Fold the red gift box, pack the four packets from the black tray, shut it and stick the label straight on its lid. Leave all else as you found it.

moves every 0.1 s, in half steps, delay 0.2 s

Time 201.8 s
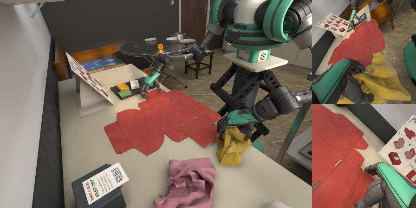C532 R483621471498600499415498447096t515487623i521606624m504607625r487607622l472604602e565585542 L567616367500600501578500437070t515495625i521410626m504410625r488410622l473408608e659576383

Li500499500
Lt500499500i500502500m500503501r500503500l500502501
Lt500497500i500504500m500505501r500505500l499503500
Li500504500m500505501r500505500
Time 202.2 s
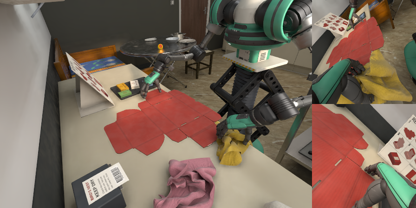C532 R483621471498600499415498447096t515488623i521606624m504607625r487607622l472604602e565585542 L567620368499600501577501437069t515495625i521411626m504411625r488410622l473411609e659577384

Lt500497500i500505500m500505501r500505500l499503499
Lt500497500i500505500r500505500l500503500
Li500505500m500505500r500505500l500505500
Lt500497499i500505500r500505500l500505500
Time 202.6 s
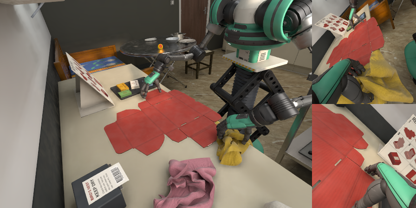C532 R483621471498600499415498447096t516488623i521606624m504607625r487607622l472604602e565585542 L567620368499600501577502437063t515492625i521414625m504414625r488417622l472416609e659577384

Lt500497499r500505500l500504500
Lt500496500i500505500m500505501r500505500l500505500
Rt499502500 Lt500495500r500505500l500505500
Lt500495500i500505500m500504500r500505500l500505500
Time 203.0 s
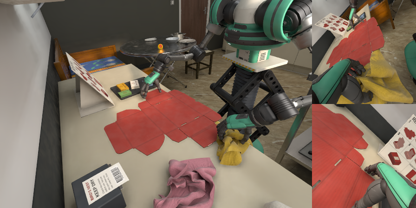C532 R483621471498600499415498447096t516488623i521606624m504607625r487607622l472604602e565585542 L567620368499600501577502437057t515488624i521416625m504416625r488423622l472422609e659577384

Lt500496500i500505500m500505500r500505500l500505500
Lt500496500r500505500l500505500
Rt499502501 Lt500496500i500505500m500504500r500505500l500505500
Lt500496500i500505500m500504500r500505500l500505500
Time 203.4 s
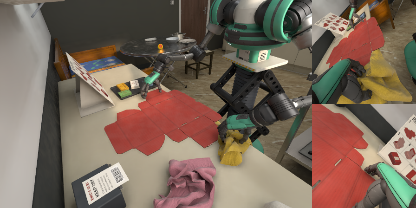C532 R483621471498600499415498447096t515487622i521606624m504607625r487607622l472604602e565585542 L567620368499600501578501437047t515483624i521419625m504422625r488429622l472429609e659577384

Lt500496500m500504500r500505500l500505500
Lt500496500i500505500m500504500r500505500l500505500
Lt500496500m500504500r500505500l500505500
Rt498502500 Lt500496500i500505500m500504500r500505500l500505500
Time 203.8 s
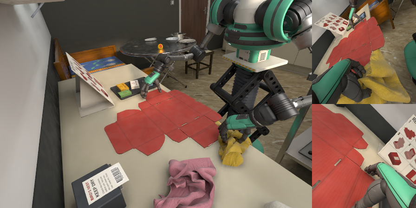C532 R483621471498600499415498447096t516488623i521606624m504607625r487607622l472604602e565585542 L567620368499600501578501437039t515478624i521421625m504427625r488436622l472435609e659577384

Lt500496500m500504500r500505500l500506500
Lt500496500i500505500m500504500r500505500l500506500
Rt498503500 Lt499496500m500504500r500505500l501506500
Lt499496500i501505500m500504500r500505500l501506500
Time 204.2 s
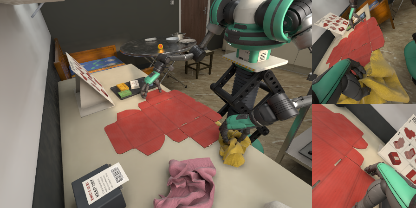C532 R483621471498600499415498447096t515488623i521606624m504607625r487607622l472604602e565585542 L567620368499600501578501437031t516474624i520423625m504431625r488442622l472442609e659577384

Rt499504501 Lt500495500i501505500m500505500r500506500l500506500
Rt499505501 Lt500495500i500505500m500505500r500506500
R497502501499500502500 Lt500495500i500506500m500505500r500505500
Lt500495500i500506500m500505500
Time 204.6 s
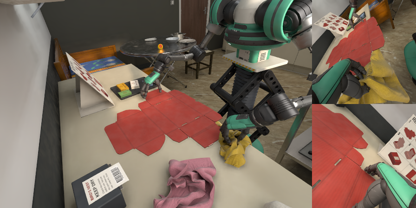C532 R483621471498600499415498447096t515488622i521606624m504607625r487607622l472604602e565585542 L567620368499600501578501437023t515469624i521425626m504436625r488448622l472449610e659577384

Rt498503500 Lt500495500i500507500m500505500
Rt497503500 Lt500495500i500507500m500505500
Lt500494500i500502499m500505500
Lt500494500i500502499m500505500
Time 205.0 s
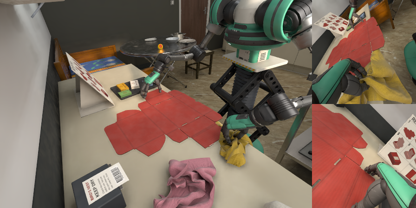C532 R483621471498600498415497447096t516490623i521606624m504607625r487607622l472604602e565586542 L567620368499600501578501437012t515463625i521428626m504443625r488452622l472451609e659577384

Lt500493500m500506500
Lt499494499m500506499
R500504500 Lt499494499i500502500m500507499
Lt500488496i500507499m500506498r500494500l500494500
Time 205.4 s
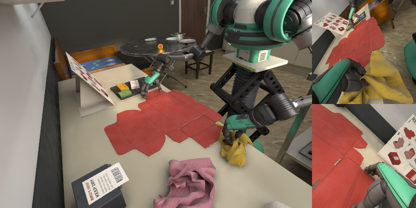C532 R483621471498600498415498447096t516490622i521606624m504607625r487607622l472604602e565586542 L567620368499600501578501437006t516459626i521428626m504447626r488453622l472451609e659577384

Lt501480493i500512498m501507497
Lt502473489i500515496m501510495r500496500
Ll500499500
hold
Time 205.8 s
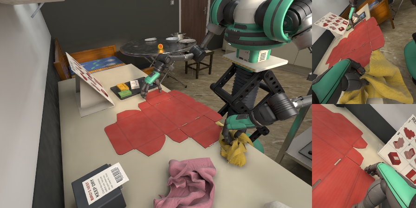C532 R483621471498600498415497447096t515490622i521606624m504607625r487607622l472604602e565586542 L567620368499600501578501437002t517456625i521431626m504447627r488448622l472446609e659577384

hold
L501500498
L500478491
L499454484
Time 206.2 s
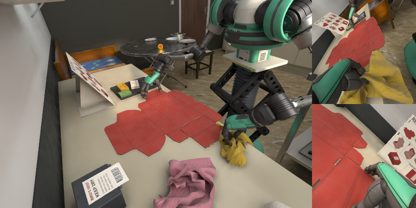C532 R483621471498600498415498447096t515490622i521606624m504607625r487607622l472604602e565586542 L567620368500600501578501437000t517455625i521432625m503447627r488447622l472445609e659577384

L496438478
L496438473
Rt497502500 L493442465
L492448458
